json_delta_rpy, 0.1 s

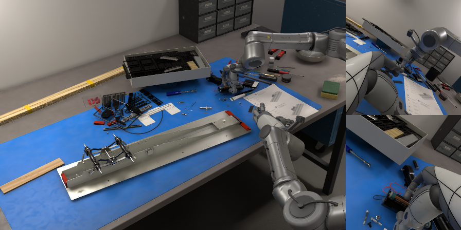R 350 -731 772, 13 3 -99, 21 -98 0, 14, tips 16 29 122, 18 72 123, 7 47 70, -11 45 62. L 255 -442 826, -61 -73 -31, -72 67 -14, 104, tips 9 10 133, 25 -112 135, 6 -113 135, -11 -113 131. Camera 827 716 1696, -13 -81 -57, -98 18 -2

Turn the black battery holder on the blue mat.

{"right": {"grip": 0.00}}
